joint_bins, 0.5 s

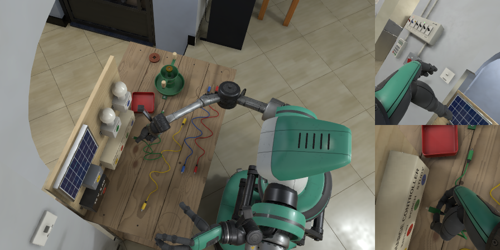R joints 98 16 -76 70 -118 84 -19, 706 -11 58, 51 57 -65, -2 -74 -67, 2, tips 18 34 106, 18 57 108, 6 44 65, -10 42 58, -21 41 52. L joints 49 89 30 135 52 -84 120, 429 349 503, 96 -24 -12, -27 -90 -33, 96, tips 15 12 123, 21 -106 124, 4 -106 125, -13 -107 122, -28 -104 102. Torso joints 143. Base. Camera 382 490 1423, 9 -42 -90, -96 -28 4

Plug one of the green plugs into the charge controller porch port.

130 119 127 106 126 119 116 0 128 128 128 128 128 128 128 128 128 128 128 128 128 128 128 128 128 128 128 128 128 128 255 128 128 128 128 128 128 128 128 128 128 128 128 128 128 128 128 128 128 128
